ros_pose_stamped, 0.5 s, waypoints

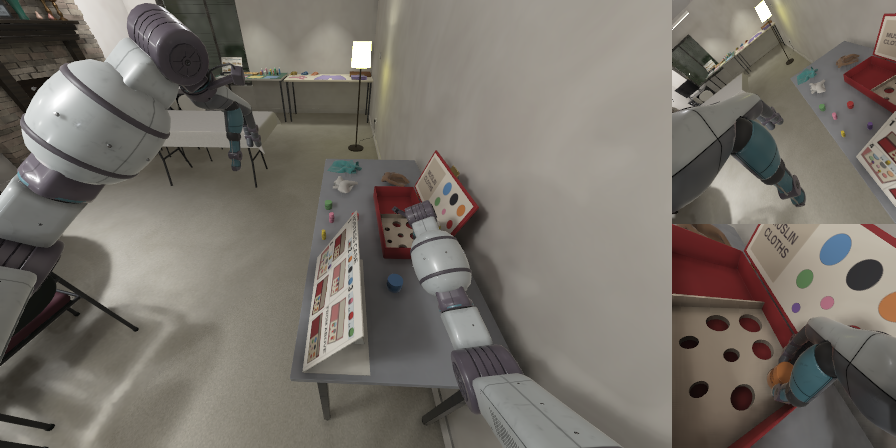R 809 -326 57, 1 -2 -100, 66 -75 2, 37, tips 21 27 153, 30 85 155, 7 84 154. L 686 267 496, 0 0 -100, -100 0 0, 119, tips 21 13 152, 30 -130 154, 6 -130 154. Base. Head 3 41. Camera 129 5 742, 75 3 -66, 5 -100 0
right_pose: {position: {x: 0.8086, y: -0.3255, z: 0.0575}, orientation: {x: 0.935, y: 0.354, z: 0.002, w: 0.012}}
right_gripper: {position: 0.0368}
right_thumb: {thumb_x: 0.0211, thumb_y: 0.0273, thumb_z: 0.1534}
right_index: {index_x: 0.0300, index_y: 0.0848, index_z: 0.1545}
right_middle: {middle_x: 0.0065, middle_y: 0.0844, middle_z: 0.1543}
left_pose: {position: {x: 0.6856, y: 0.2668, z: 0.4957}, orientation: {x: 0.707, y: -0.707, z: 0.001, w: 0.000}}
left_gripper: {position: 0.1190}
left_thumb: {thumb_x: 0.0214, thumb_y: 0.0135, thumb_z: 0.1519}
left_index: {index_x: 0.0300, index_y: -0.1296, index_z: 0.1536}
left_middle: {middle_x: 0.0058, middle_y: -0.1301, middle_z: 0.1545}
base: {forward: 0.0000, left: 0.0000, turn_left: 0.000}
head: {pan: 0.045, tilt: 0.724}

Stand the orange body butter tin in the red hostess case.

right_pose: {position: {x: 0.8089, y: -0.3254, z: 0.0595}, orientation: {x: 0.927, y: 0.375, z: -0.009, w: 0.007}}
right_gripper: {position: 0.0219}
right_thumb: {thumb_x: 0.0223, thumb_y: 0.0393, thumb_z: 0.1514}
right_index: {index_x: 0.0296, index_y: 0.0776, index_z: 0.1529}
right_middle: {middle_x: 0.0065, middle_y: 0.0812, middle_z: 0.1534}
left_pose: {position: {x: 0.6872, y: 0.2656, z: 0.4962}, orientation: {x: 0.707, y: -0.707, z: 0.000, w: 0.000}}
